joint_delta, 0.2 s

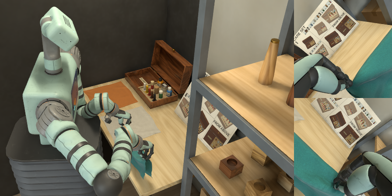R joints 57 65 -75 136 52 -77 92, 374 -137 167, 0 0 -100, 91 43 0, 0, tips 12 32 104, 17 36 103, 4 39 104. L joints 5 -2 -50 135 28 -158 115, 287 56 167, 0 0 -100, -94 -34 0, 0, tips 11 -39 103, 18 -36 103, 4 -43 106. Torso joints 298. Base. Camera 313 -1149 1218, 5 81 -59, 100 -6 0

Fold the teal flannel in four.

Rt504525488i498487492m500493495 Lt505477488i497514492m500509495 B500500500
